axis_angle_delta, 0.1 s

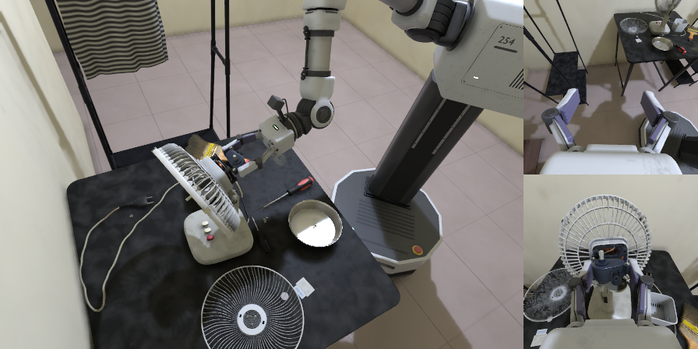R 620 -594 1009, 75 -61 -25, -63 -78 -2, 56. L 543 276 1061, 51 -69 -51, -81 -59 -2, 96. Camera 1068 -445 1533, -63 -12 -77, -30 95 10

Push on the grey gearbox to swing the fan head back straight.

right position: 0.0 0.1 -1.6; rotation: 0.40 0.87 0.28 1.7; gripper: 4.6
left position: 0.2 -0.1 -0.1; rotation: 0.89 0.45 0.04 0.1
